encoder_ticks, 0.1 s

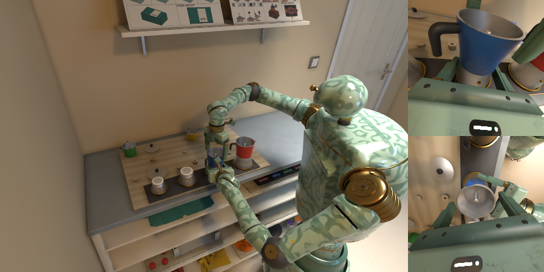R joints 111 32 -96 94 -115 109 -22, 521 -144 1004, 0 0 -100, -75 66 0, 98. L joints 56 15 -64 92 -122 34 -28, 521 -139 919, 28 -91 -31, -96 -30 1, 75. Torso joints 279. Base. Camera 500 725 1637, 7 -84 -53, -100 -9 0
3315,2411,953,3113,739,3283,1792,98,2689,2216,1314,3089,658,2440,1728,75,279,0,0,2048

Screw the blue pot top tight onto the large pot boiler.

3307,2412,958,3115,731,3284,1680,98,2689,2216,1314,3089,657,2440,1729,61,279,0,0,2048
